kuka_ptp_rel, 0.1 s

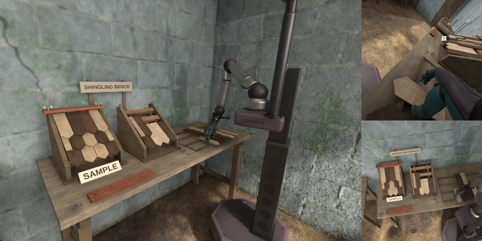R joints 33 60 8 116 -119 -33 11, 362 -29 805, 0 0 -100, 18 98 0, 63, tips 15 8 124, 24 86 125, 6 86 125, -10 40 66, -21 39 59. Torso joints 769. Base. Camera -170 1168 1264, 55 -80 -25, -82 -57 4

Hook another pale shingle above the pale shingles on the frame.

PTP_REL {A1 0.08, A2 0.56, A3 0.08, A4 -0.27, A5 0.19, A6 0.22, A7 -0.35}
GRIP(62.9)
